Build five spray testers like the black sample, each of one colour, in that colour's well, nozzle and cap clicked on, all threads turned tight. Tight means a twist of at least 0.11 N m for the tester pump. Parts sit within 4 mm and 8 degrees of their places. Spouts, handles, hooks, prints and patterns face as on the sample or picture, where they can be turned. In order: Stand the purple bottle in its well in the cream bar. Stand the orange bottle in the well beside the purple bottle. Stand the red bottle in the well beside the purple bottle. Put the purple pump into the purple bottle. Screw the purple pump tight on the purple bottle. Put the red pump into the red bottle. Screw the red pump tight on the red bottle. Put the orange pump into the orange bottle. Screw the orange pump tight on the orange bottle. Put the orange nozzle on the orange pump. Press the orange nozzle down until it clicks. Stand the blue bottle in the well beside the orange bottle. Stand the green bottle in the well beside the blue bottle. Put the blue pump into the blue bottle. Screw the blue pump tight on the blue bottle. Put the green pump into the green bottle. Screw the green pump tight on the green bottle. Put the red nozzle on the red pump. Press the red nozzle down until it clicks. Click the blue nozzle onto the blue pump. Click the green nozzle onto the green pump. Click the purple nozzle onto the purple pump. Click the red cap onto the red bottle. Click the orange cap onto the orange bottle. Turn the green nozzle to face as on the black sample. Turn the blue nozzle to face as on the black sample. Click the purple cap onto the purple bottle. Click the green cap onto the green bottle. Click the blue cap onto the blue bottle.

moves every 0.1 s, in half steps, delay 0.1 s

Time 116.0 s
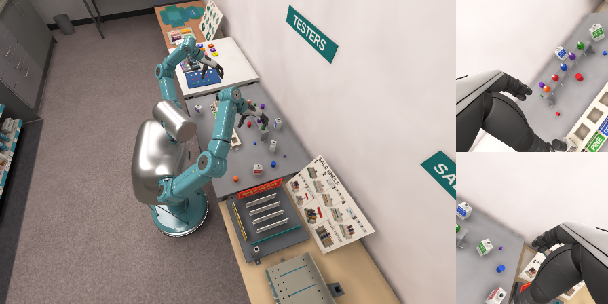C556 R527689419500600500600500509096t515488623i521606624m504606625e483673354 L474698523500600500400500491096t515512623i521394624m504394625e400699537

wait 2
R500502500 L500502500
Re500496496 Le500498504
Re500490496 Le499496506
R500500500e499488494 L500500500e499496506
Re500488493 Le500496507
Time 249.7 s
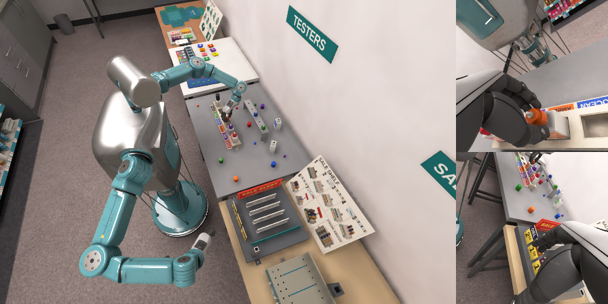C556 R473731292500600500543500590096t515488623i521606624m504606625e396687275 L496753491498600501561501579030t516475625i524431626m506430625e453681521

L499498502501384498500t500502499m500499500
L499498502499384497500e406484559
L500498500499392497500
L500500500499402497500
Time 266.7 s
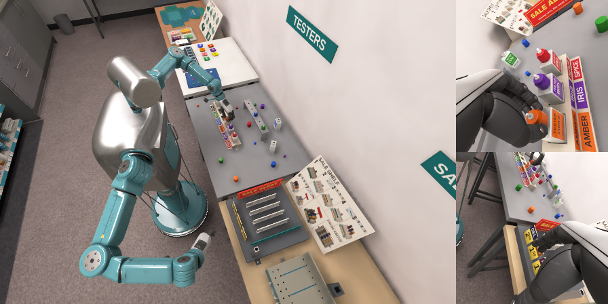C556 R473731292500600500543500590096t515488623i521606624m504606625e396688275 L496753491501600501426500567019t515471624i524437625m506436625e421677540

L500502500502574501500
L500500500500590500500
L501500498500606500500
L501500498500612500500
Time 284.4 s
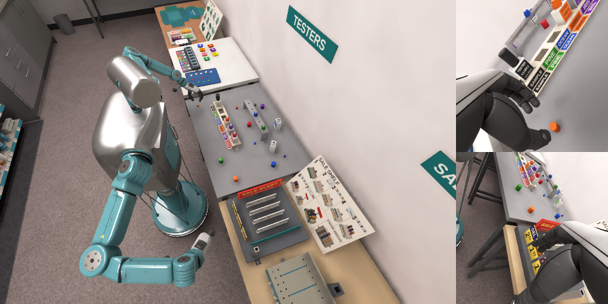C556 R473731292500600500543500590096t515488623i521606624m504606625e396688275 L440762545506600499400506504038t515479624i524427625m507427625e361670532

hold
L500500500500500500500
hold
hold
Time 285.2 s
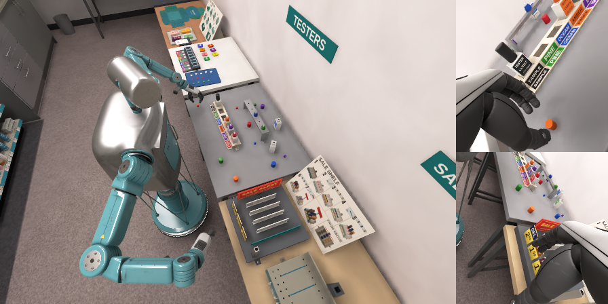C556 R473731292500600500543500590096t515488623i521606624m504606625e396688275 L440766545506600500400506502033t515477624i524429625m506429625e363671532

L500530500t500497499i500501500m500501500
L500524500t500501500i500501500m500500501
L500516500t500502500m500499500
L500510500t501495499i499505499m500504499
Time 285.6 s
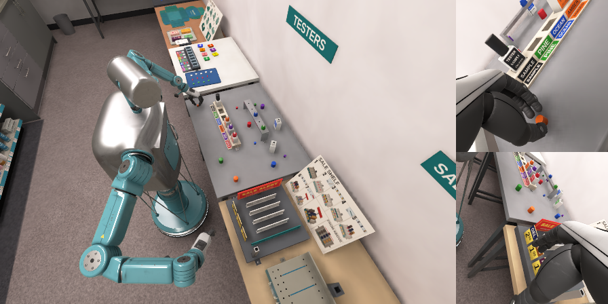C556 R473731292500600500543500590096t515488623i521606624m504606625e396688275 L440772545506600500400506502018t515469624i524436625m507436625e364676533

Lt500499500i500502500m500502500
Lt500499500
Lt500495499i500502499m500502499
Lt500501500i500499500m499500500
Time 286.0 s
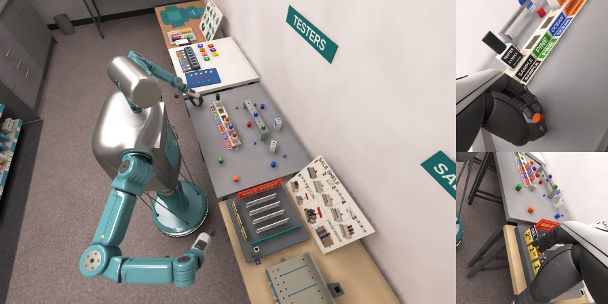C556 R473731292500600500543500590096t515488623i521606624m504606625e396688275 L440773545506600500400506502014t515468624i524439625m507438625e364677533

Lt500496499i500502499m500503499
Lt501492498i499504499m500504499
hold
L500502500499500502500t500504501i500497501m500498501
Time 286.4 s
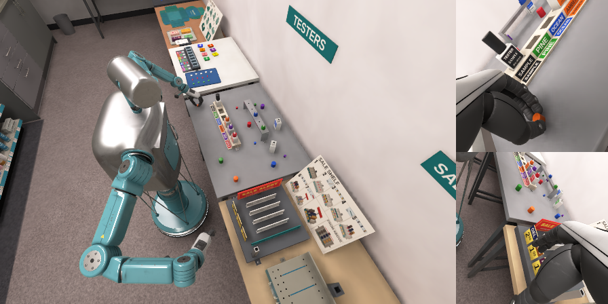C556 R473731292500600500543500590096t515488623i521606624m504606625e396688275 L440773545506600500400506502008t516464623i523441624m506441624e364677533

Lt500501500i500499500m500500501
Lt500497499i500501499m500502499
Li500502500
Lt500497499m500502499
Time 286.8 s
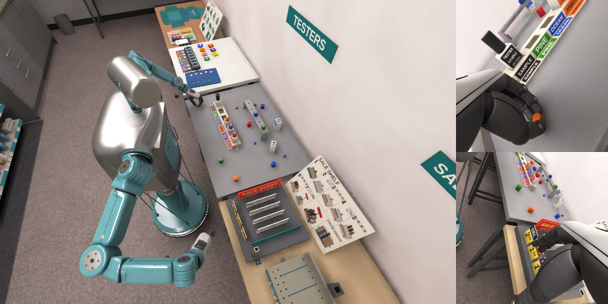C556 R473731292500600500543500590096t515488623i521606624m504606625e396688275 L440774545505600500400505502009t516465623i523440624m506441624e364677533

Lm500501500
hold
Lt500497500
L500498500500502500500
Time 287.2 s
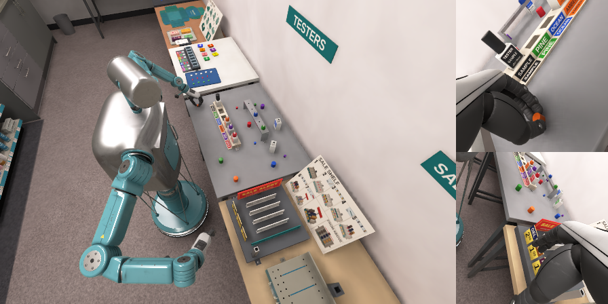C556 R473731292500600500543500590096t515488623i521606624m504606625e396688275 L440774545506600500400506502009t516464623i523441625m507441625e364677533

L500480500500510500500i500502499m500502499
L502458501500522500500t500496499m500503499
L503432499500534500500i500503499
L505412496500544500500t500495499
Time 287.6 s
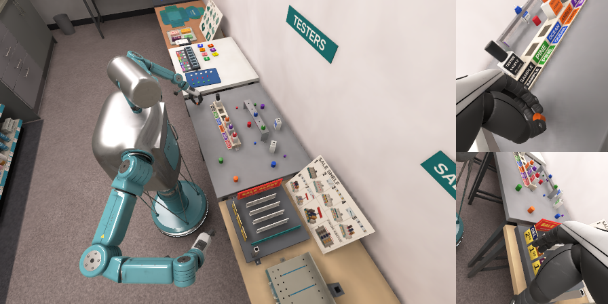C556 R473731292500600500543500590096t515488623i521606624m504606625e396688275 L440767545505600499401505513008t516464624i524441625m507442624e362677532

L507400493500550500500
L512394489498554499500
L518392483498556499500t500494498
L525394478500558500500
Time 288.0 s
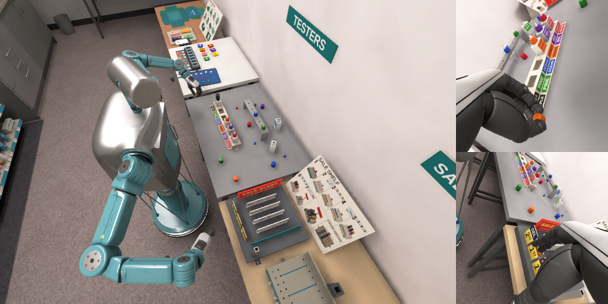C556 R473731292500600500543500590096t515488623i521606624m504606625e396688275 L442746543505600497413506549008t516464624i524441625m507442625e360675530

L532398471499558502500
L538402465499556502500
L545410458500556500500
L552416450500556500500
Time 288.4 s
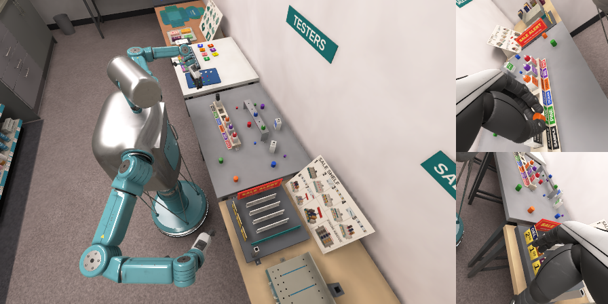C556 R473731292500600500543500590096t515488623i521606624m504606625e396688275 L449724537504600496440505580007t516464624i524441625m507442625e368672535

L561426444499556502500
L567436438499556502500
L571446431498556499500
L573456428498556499500
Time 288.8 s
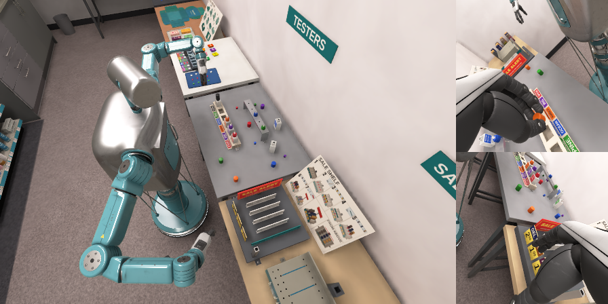C556 R473731292500600500543500590096t515488623i521606624m504606625e396688275 L462709524501600495478505597007t516464624i524441625m507442625e388672542

L576466427500556500500
L580474425500556500500
L579484422500554500500
L579494422500554500500e634488456
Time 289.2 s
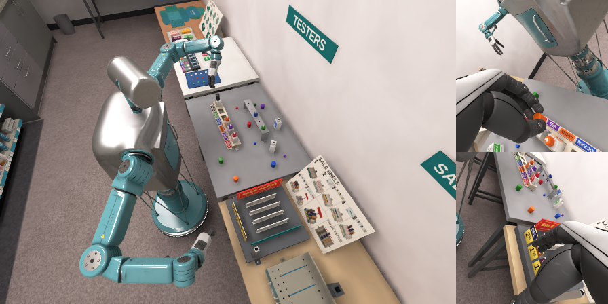C556 R473731292500600500543500590096t515488623i521606624m504606625e396688275 L478702508499600494520506598007t516464624i524441625m507442625e416671541

L572516430500556500500t501495498i499504499e623490447
L564542439500556500500
L546576456500556500500
L527598472501556498500
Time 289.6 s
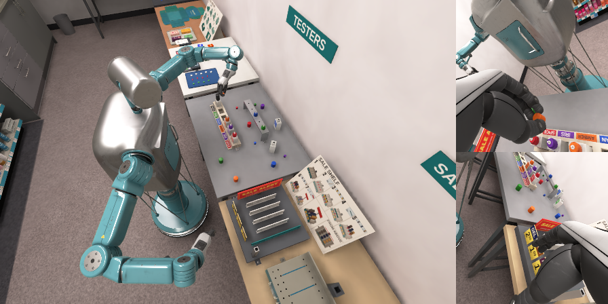C556 R473731292500600500543500590096t515488623i521606624m504606625e396688275 L493707494496600495557506582008t516464623i524442625m507442625e442670531

L515608483499556497500
L509608489499554497500e542540460
L506600494500550500500e532524464
L502586497500544500500e527516468
